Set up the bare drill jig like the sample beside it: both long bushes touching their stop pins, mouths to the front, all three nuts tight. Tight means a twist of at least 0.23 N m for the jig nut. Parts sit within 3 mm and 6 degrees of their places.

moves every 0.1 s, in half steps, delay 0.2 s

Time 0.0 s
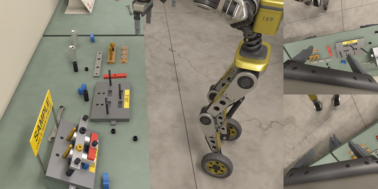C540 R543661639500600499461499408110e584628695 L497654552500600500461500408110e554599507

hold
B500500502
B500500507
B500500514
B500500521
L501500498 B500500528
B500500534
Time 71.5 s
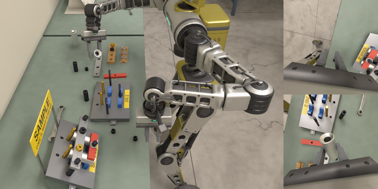C540 R440695554499595468416482450035e474657633 L506689418500600500400500498026e578635413

R562470423518442541500
R562474420513440545500
R560484419508440545500
R552518429504448537500
R540556445500460531500
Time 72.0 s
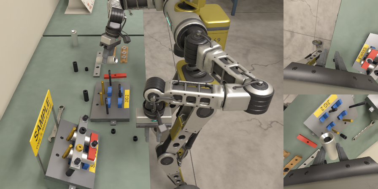C540 R457687532473594482466473410035e462651612 L506689418500600500400500498026e578635413

R523588469499478518500
R509600489
R502590501
R500570504
R498540503
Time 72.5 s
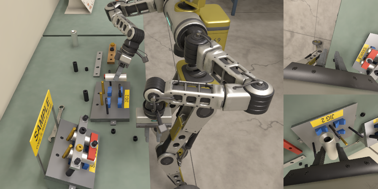C540 R466704520458586473502471404035e462658601 L506689418500600500400500498026e578635413

R499512502500500500500
hold
hold
R497508501
R495516501
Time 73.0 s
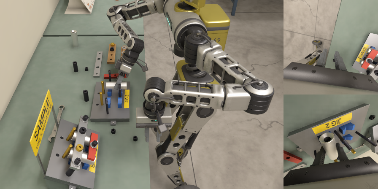C540 R466713520458587473502471404035e463663603 L506689418500600500400500498026e578635413

R496516500
R497508501
R497504501
R496502500
R496500500
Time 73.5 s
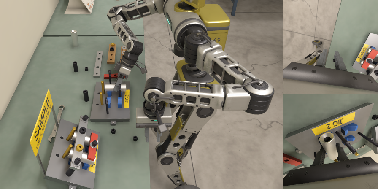C540 R465716520458587473502471404035e464664603 L506689418500600500400500498026e578635413

R495500501
R495498501
R495498501
R497500501
hold
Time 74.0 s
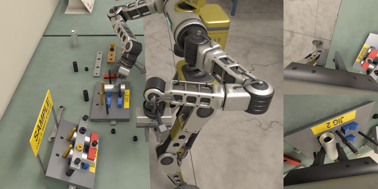C540 R464717520458587472502471404035e464664604 L506689418500600500400500498026e578635413

hold
R500500500500500500514
R500500500500500500508
hold
hold
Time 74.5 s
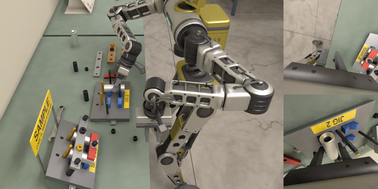C540 R463717520458587473502471404049e464664604 L506689418500600500400500498026e578635413

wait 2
R499470509
R500440516
R499420513
R499410506
R494404510502504501500
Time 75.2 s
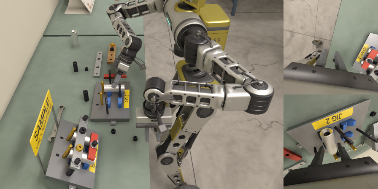C540 R463710522458586472502470404043e463660605 L506689418500600500400500498026e578635413

R484410523503508502514
R466438549506518506500
R448470576508528510500
R439494587510532511500
R438510589512532512500
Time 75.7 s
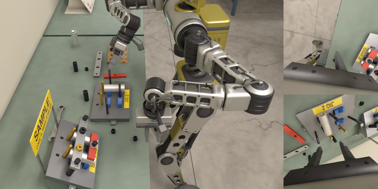C540 R459687529454586478496473404057e460647609 L506689418500600500400500498026e578635413

R439516590512532512500
R441516591512532512500
R441516591513534510500
R441516591512534507500
R441516591512534507500
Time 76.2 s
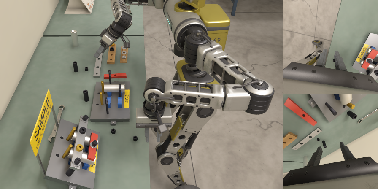C540 R443689553442582502469481407057e466645624 L506689418500600500400500498026e578635413

R444516590514534508500
R444514590514534508500
R446514591513534505500
R446514591513534505500
R447514589515532506500
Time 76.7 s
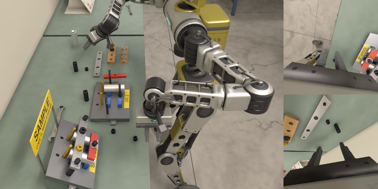C540 R426693579442575531441488420057e471645632 L506689418500600500400500498026e578635413

R447514589514534504500
R447514589514534504500
R448514588515534502500
R449514586515534502500e486494480
R450516584513532501500e481496473
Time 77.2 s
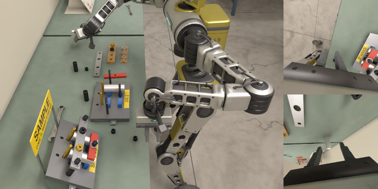C540 R412697605455567558418495442057e472646634 L506689418500600500400500498026e578635413

R452520581512532503500
R464530560511524502500
R476534537507514500500
R488522516502506501500
hold
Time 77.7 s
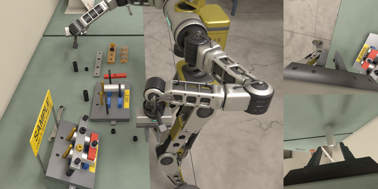C540 R399703627475558577405500469057e467648626 L506689418500600500400500498026e578635413

hold
R499500497
R499502502
R498516511
R497530524
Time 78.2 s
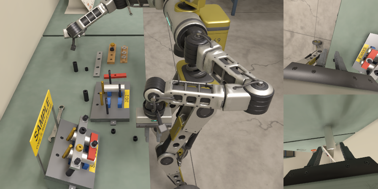C540 R398706629477558578404500472057e466650624 L506689418500600500400500498026e578635413

R495536532
R492536533
R491532530
R493528524
R496516514
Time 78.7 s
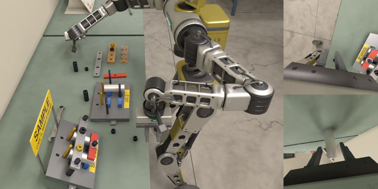C540 R396715636477557579404500472057e467653624 L506689418500600500400500498026e578635413

hold
hold
R498500499500500500460
R497500501500500500460
R500500500500500500460
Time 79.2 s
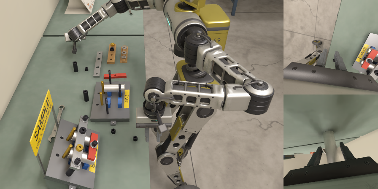C540 R396717639477557579404500472055e467655623 L506689418500600500400500498026e578635413

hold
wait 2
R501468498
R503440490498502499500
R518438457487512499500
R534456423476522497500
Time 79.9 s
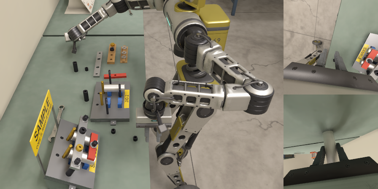C540 R395715639477557579404500472036e468654624 L506689418500600500400500498026e578635413

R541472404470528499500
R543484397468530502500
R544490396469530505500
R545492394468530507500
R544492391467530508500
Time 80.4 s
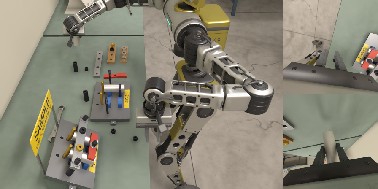C540 R404704619491574567400496491036e466648623 L506689418500600500400500498026e578635413

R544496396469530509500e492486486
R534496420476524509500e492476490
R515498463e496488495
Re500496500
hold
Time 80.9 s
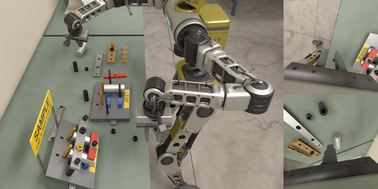C540 R415702592499589546403489519000e464646620 L506689418500600500400500498026e578635413

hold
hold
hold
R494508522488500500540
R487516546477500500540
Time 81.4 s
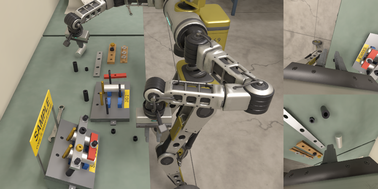C540 R415702591499590545403489521000e464646619 L506689418500600500400500498026e578635413

R482522566468500499540
R478524573461500500518
R478528573459498499500
R480532569462498498500
R485536552472498500500
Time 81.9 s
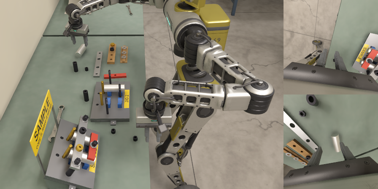C540 R411707606500598519403495523058e471647632 L506689418500600500400500498026e578635413

R490536532484498500500
R495522513
hold
hold
hold
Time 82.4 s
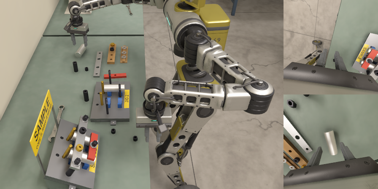C540 R408715616500600500402500522058e476650637 L506689418500600500400500498026e578635413

R500524504499502502500
R500546507
R500554504
R500546500
R501528498
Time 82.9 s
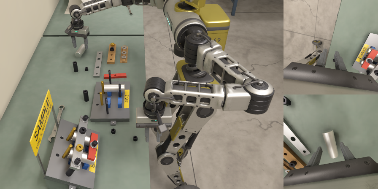C540 R408721617500600500403500523058e476652637 L506689418500600500400500498026e578635413

hold
hold
R500500500500500500460
R500500500500500500460
R500500500500500500460
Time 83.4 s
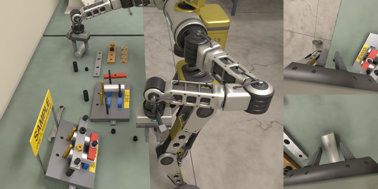C540 R408726616500600500403500523058e475655636 L506689418500600500400500498026e578635413

R500500500500500500490
R500500500500500500490
R500500500500500500490
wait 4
R501468498
R504438493500502500500
R517430464499512502500
R533442433500522500500
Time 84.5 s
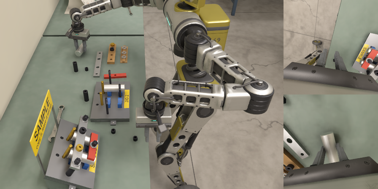C540 R408722616499600500403499523035e476654636 L506689418500600500400500498026e578635413

R542456418502528501500
R546468411500530500500
R545472408499530502500
R545474408499530502500
R546474407500530500500
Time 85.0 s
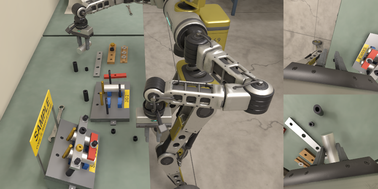C540 R418709597499600501410498544035e477650639 L506689418500600500400500498026e578635413

R547474409500530500500
R547474409501530503500
R547474409502530501500
R545474408500530500500
R545474408500530500500e468494444
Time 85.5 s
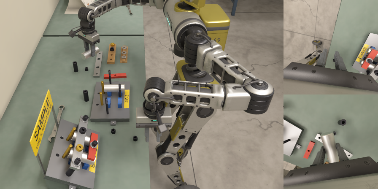C540 R431702571497600502427496568035e472650632 L506688418500600500400500498026e578635413

R547474409502530501500
R548474412502530501500
R546472411499530502500
R547472409499530502500e475476420
R547474409502530501500e478460417
